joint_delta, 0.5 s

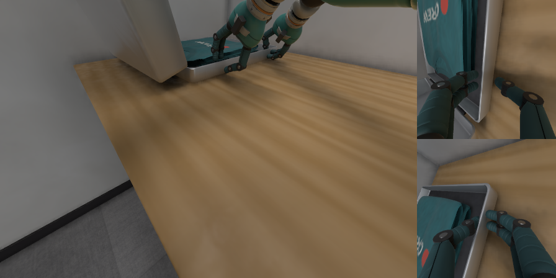R joints 84 31 -33 36 42 -45 145, 831 -235 30, 71 6 -70, -40 -78 -48, 7, tips 0 -17 145, 12 7 146, -12 7 146. L joints 112 4 -95 41 -115 81 -69, 654 -43 41, 49 38 -78, -56 -55 -62, 28, tips 0 23 145, 12 -22 146, -12 -22 147. Torso joints 422. Base. Head 0 42. Camera 185 0 161, 74 0 -67, 0 -100 0

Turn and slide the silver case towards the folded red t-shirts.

R495502504501510511486493t500528485i500479489m500477487 L493514518493520484476499t500499500i500499500m500500500 B500500500
